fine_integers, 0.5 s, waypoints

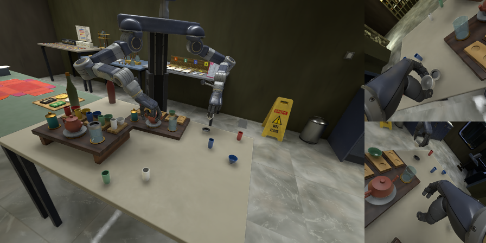R 451 -182 141, -1 0 -100, 35 94 0, 49, tips 15 15 124, 24 79 125, 6 79 125, -10 40 66, -21 39 60. L 423 207 107, 0 0 -100, -81 59 0, 36, tips 15 -19 124, 24 -70 125, 6 -71 125, -10 -42 56, -22 -42 51. Base. Camera 1197 -340 560, -79 36 -49, 37 92 9
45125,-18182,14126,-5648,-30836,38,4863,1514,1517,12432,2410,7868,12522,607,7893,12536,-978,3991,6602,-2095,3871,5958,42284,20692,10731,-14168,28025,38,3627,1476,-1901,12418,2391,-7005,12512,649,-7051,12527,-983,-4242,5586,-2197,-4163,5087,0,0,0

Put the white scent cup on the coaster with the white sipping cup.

60718,-22720,11080,-14100,-28097,2,4861,1541,1521,12428,2407,7875,12519,604,7899,12532,-984,3987,6587,-2066,3866,5964,35089,11892,9855,-7850,30431,5,2149,1561,-3150,12213,2320,-6520,12414,617,-6325,12302,-1000,-4219,5564,-2160,-4158,5108,-5,-4,1
